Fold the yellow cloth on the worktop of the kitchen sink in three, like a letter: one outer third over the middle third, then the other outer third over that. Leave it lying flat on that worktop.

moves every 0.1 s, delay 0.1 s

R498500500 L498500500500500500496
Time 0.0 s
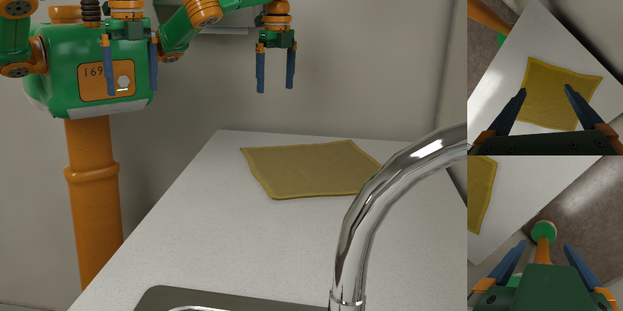C519 R450551491499600500416499446080e404501473 L529561544500600501584499554080e485509518

L496502501500505501500
L492504501499513502495
L488509502499523504500
L485514502498533505495
L484517502497537506500
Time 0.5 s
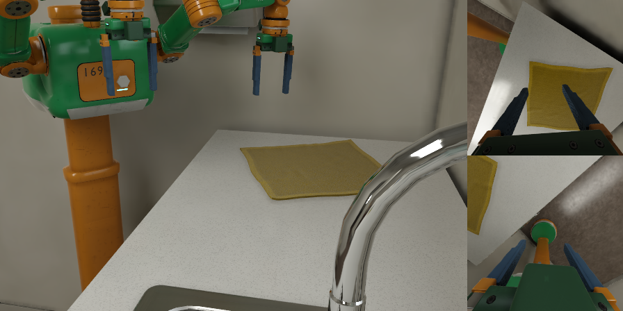C519 R450551491499600500416499446080e404501473 L525565545495600500597505524066e484509518

L485518502496538506496
L486518502495538506500e502496504
L487518502494538506495
L487519502493538505500
L488519502492538505496
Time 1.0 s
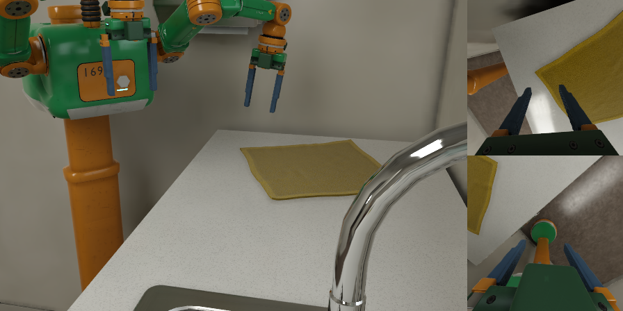C519 R450551491499600500416499446080e404501473 L518575546482598498587515454057e486508520

L489519502491538505500
L490519501490537505495
L491520501490537505500
L492520502489537505496
L494518501489531504500
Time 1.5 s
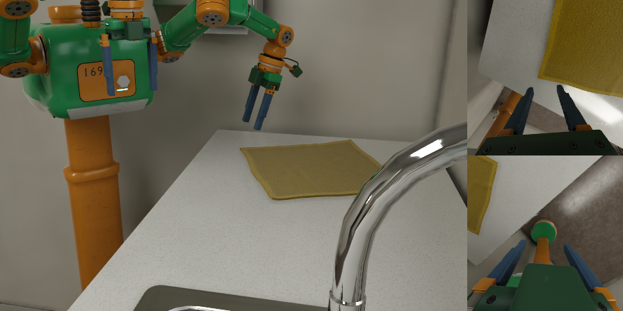C519 R450551491499600500416499446080e404501473 L513587546470595497534508406044e492509523

L496513500491523502500e510501509
L498507500494514501500
L498502501
L498500501500501500500
hold
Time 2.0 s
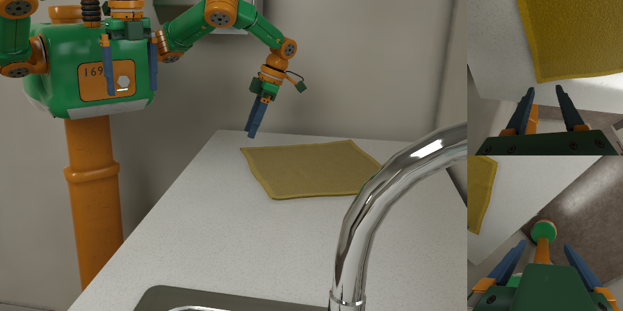C519 R450551491499600500416499446080e403501472 L513591546466594496512500401044e495509526

hold
L499506501500499499500
L500516502500498499500
L501521503
R499500501 L501521502500498500500
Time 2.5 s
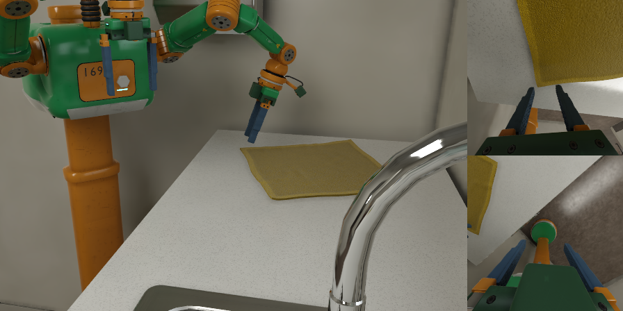C519 R450551491499600500416499446080e404501473 L513597547466594496513500401044e497513526

L500517501
L499511501500499499500
L499506501
hold
hold
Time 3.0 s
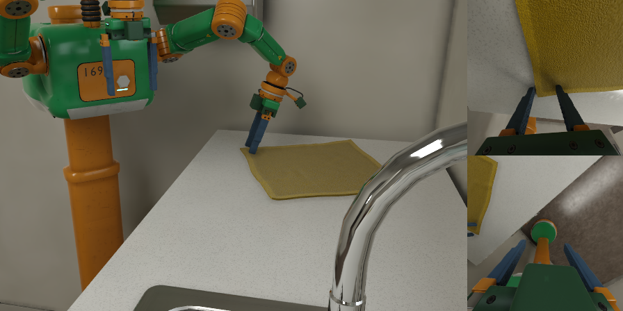C519 R449551491499600500416499446080e404501473 L514602547467594495515500401044e499516527

hold
L499504500
L499506500
hold
hold
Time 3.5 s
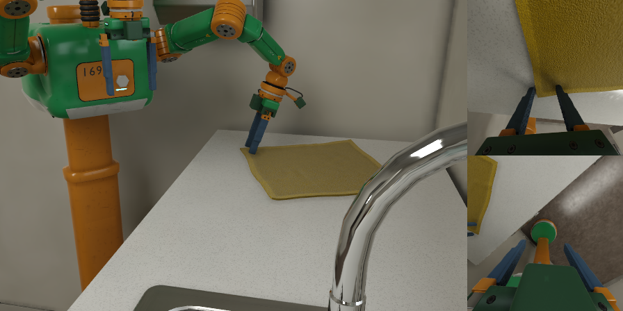C519 R449551491499600500416499446080e404501473 L514602547467594494515499401044e500516527

hold
L499505500502500500490
L499504499502500500490
L499504498502500500490
L499504498501500500490
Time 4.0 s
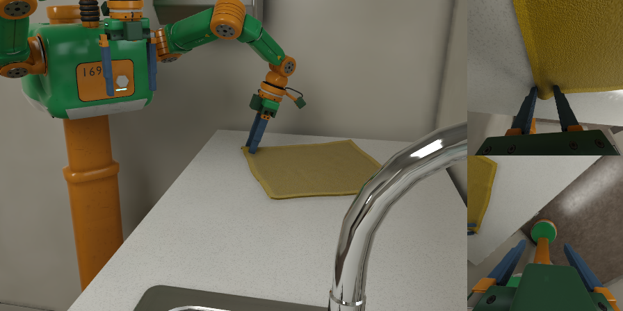C519 R449551491499600500416499446080e404501473 L514602546467594494515499401025e499516527

L499504498501500500490
L500504497501500501490
L500504496501500501493
L500504495500500500493
hold
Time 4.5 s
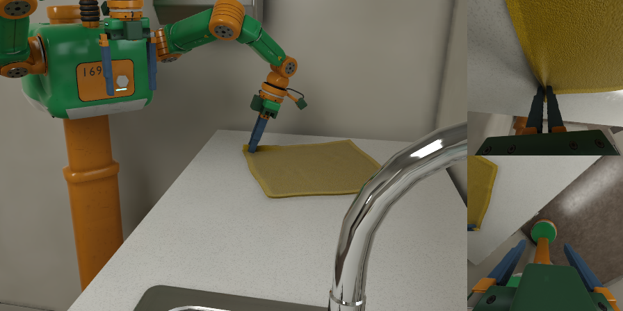C519 R449551491499600500416499446080e404501473 L514602544467594495515500401005e498517526

hold
hold
L497500503501502500500
L494496509501503501500
L489494518501504502500
L484494525501505502500
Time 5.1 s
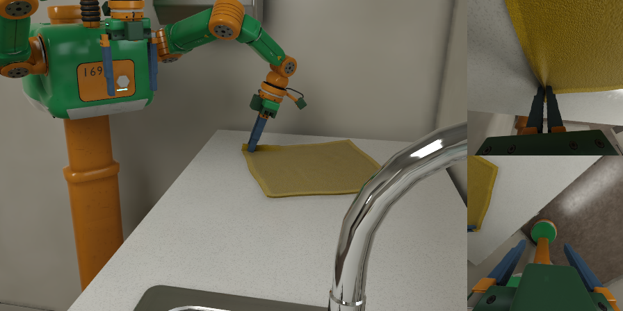C519 R450551491499600500416499446080e404501473 L513601547466594497512501401005e498515526

L485497523501505501500
L489499517501504501500
L494499508
hold
L499500500
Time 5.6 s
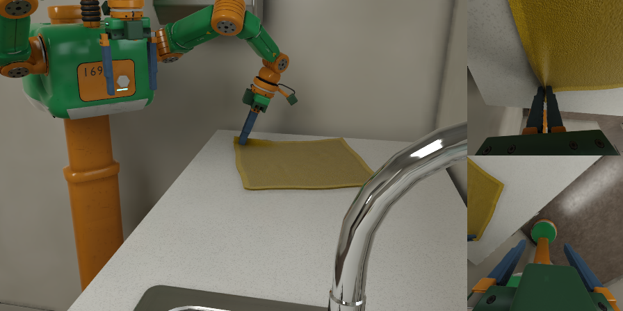C519 R450551491499600500416499446080e404501473 L508600555464593499506502400005e499514528

hold
hold
hold
L497499501
hold
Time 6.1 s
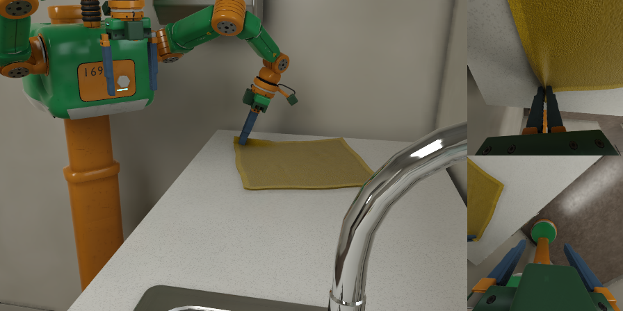C519 R450551491499600500416499446080e404501473 L508600555463593500506502400005e499514528

L498500501
hold
hold
hold
L498490498501500500500
L498480494
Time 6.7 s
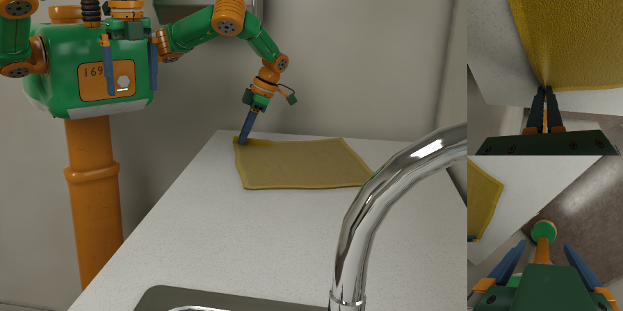C519 R450551491499600500416499446080e404501473 L507598555463593500506503400005e498513527

L498471487502500500500
L499468479503500501500
L499474470503500501500
L499485463502500501500
L498500461502499501500
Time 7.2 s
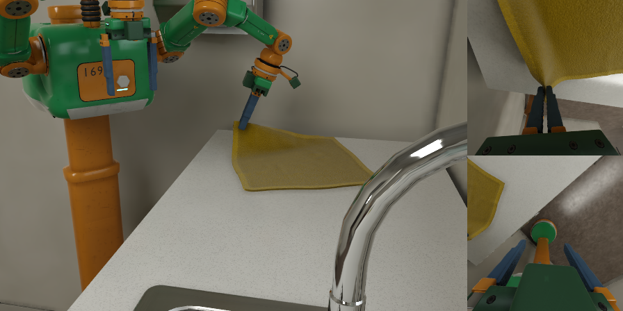C519 R450551491499600500416499446080e404501473 L508585542463593505506507400005e487509520

L498515463502499501500
L497525470502499501500
L497529478501499500500
L497524486
L497516493500499499500
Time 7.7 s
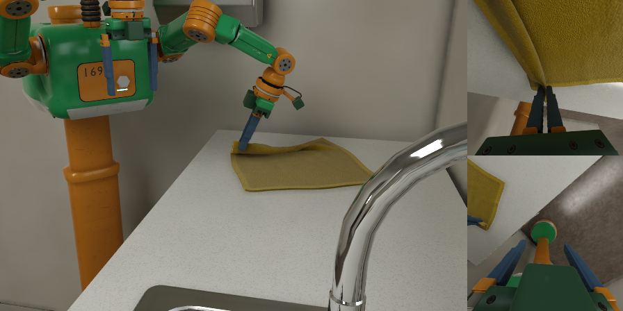C519 R450551491499600500416499446080e404501473 L507597528462592508507512401005e485518514

L498508498
hold
hold
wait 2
L498500499500500500519
L498499497500500500539
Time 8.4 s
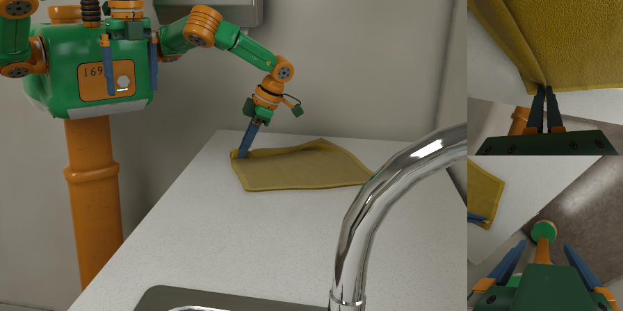C519 R450551491499600500416499446080e404501473 L507599527463592508508512401005e485519513

L499496494
L500492493
L505484499502498496500
L511476508503496491500e491483502
L521476518504495487500
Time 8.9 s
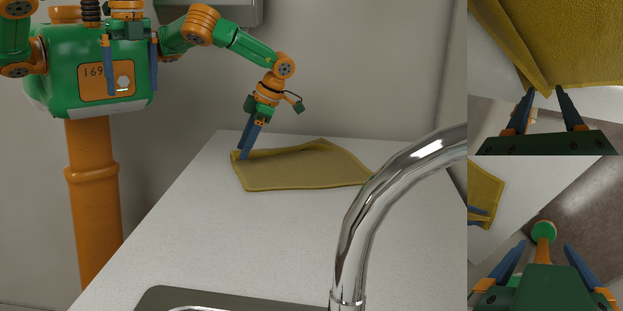C519 R450551491499600500416499446080e404501473 L509593525466594509510513401044e482515513

L530481525504494486500
L535487529504494485500
L538492531504494484500
L539495531504494484500
L538497531504493484500
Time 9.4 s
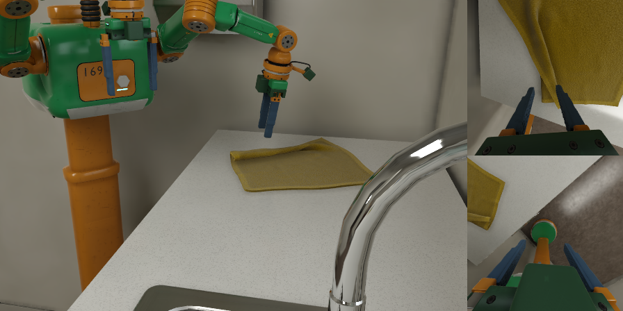C519 R450551491499600500416499446080e404501473 L527585539491599513525514404044e486512517

L538499532504493483500
L538500532503493483500
L538502532503494483500
L538504531502494483500e516504512
L538507531502493483500e517505514
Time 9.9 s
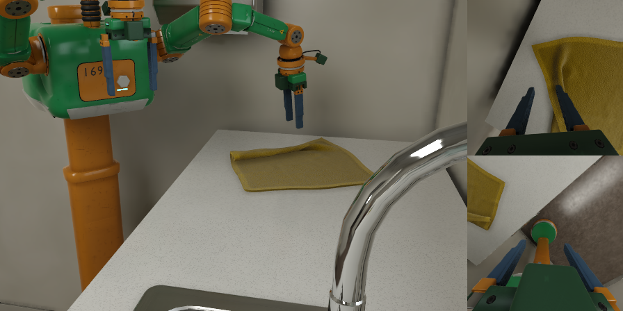C519 R450551491499600500416499446080e404501472 L548586556517597518540510409044e495514523

L536510529501494483500
L527512522501495486500
L517512515501496489500
L507508507
hold
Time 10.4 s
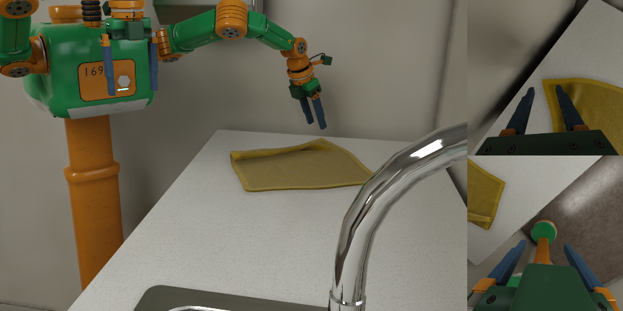C519 R450551491499600500416499446080e403501472 L562591568537590522550500413044e501517528

hold
L499499501
L499501501
L497510503500496500500
L495518504500493500500
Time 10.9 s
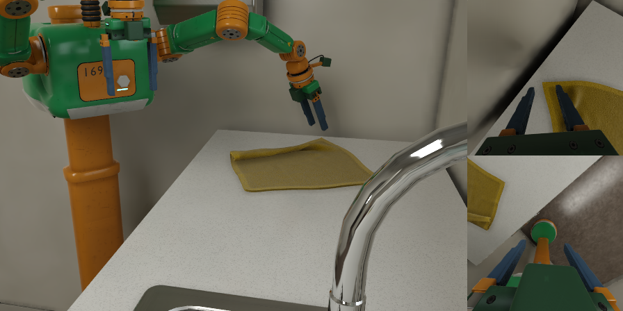C519 R450551491499600500416499446080e404501472 L562592568538590522550500414044e501518528

L494521504500493500500
L494519504500494500500
L495514503500496500500
L497509501500498500489
L498505500
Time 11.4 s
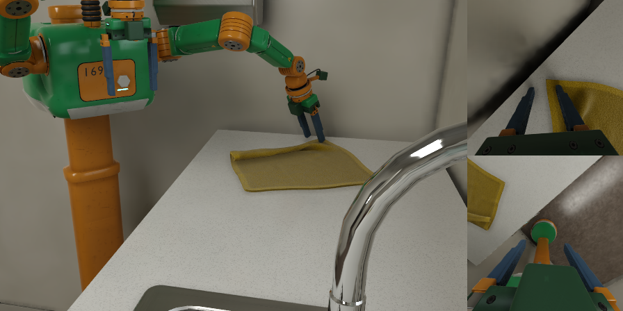C519 R450551491499600500416499446080e404501472 L561601569535590526559500419044e503524528

L500505500500500501487
L501505499
L501505499500500501489
L502505498
L502505498500500501494
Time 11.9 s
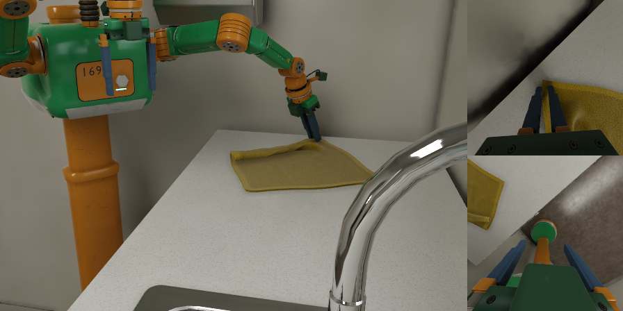C519 R449551491499600500416499446080e404501473 L561601568536590526560499420011e503525527

L503505497500500501494
L503505497
L503505497
hold
hold
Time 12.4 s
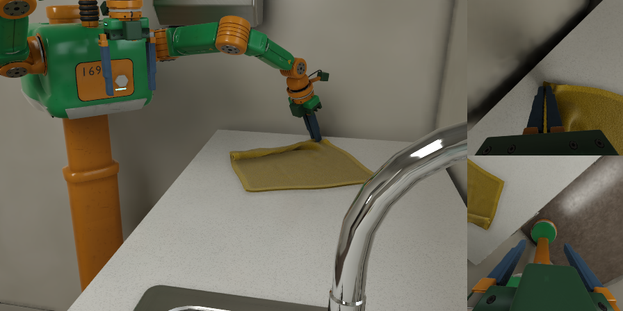C519 R449551491499600500416499446080e404501473 L562601567536590527560500420004e502526527

hold
L502496497500503501500
L504486493501506501500
L506475486502508500500
L506468479503510499500
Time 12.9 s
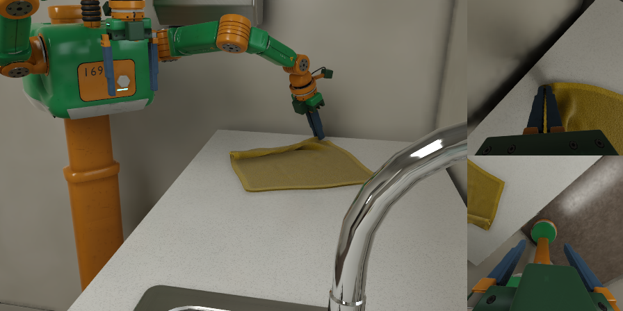C519 R450551491498600500416499446080e404501473 L565596564537590525554502416004e500523525

L507469472504511499500
L510476467504511499500
L514487463503511499500
L517497462503511499500
L517506463504511499500
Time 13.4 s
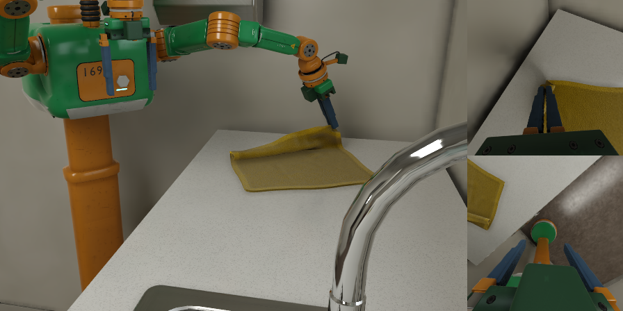C519 R450551491499600500416499446080e404501473 L571586546543587524536508407004e496524520

L515514465504511499500
L513521471503511499500
L511525478503510499500
L507521486502507499500
L503514493500504499500
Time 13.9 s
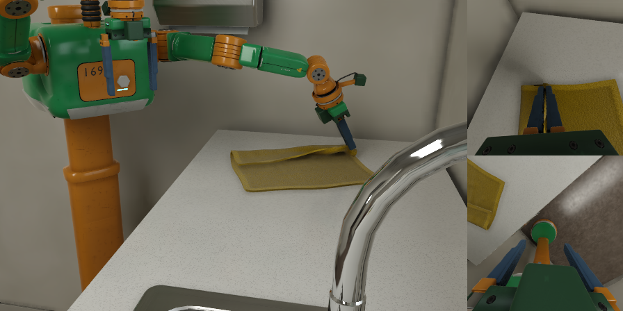C519 R450551491499600500416499446080e404501473 L579596532547585523520515403004e500536522

L501507498
L499502500500501500500
hold
hold
L499499499499500500520
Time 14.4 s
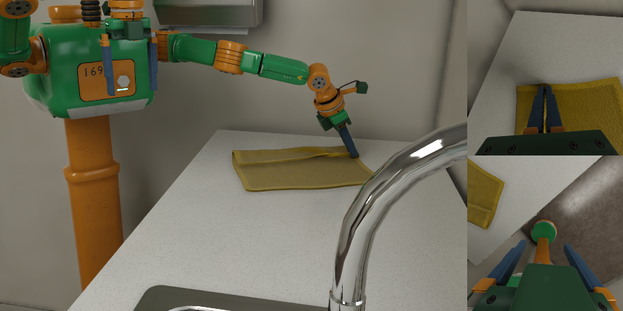C519 R450551491499600500416499446080e404501473 L579598531548585522518515403004e500537523

L499499497500500500540
L500496495
L498492492500500500500
L492483491498500504500
L483475490496500508500
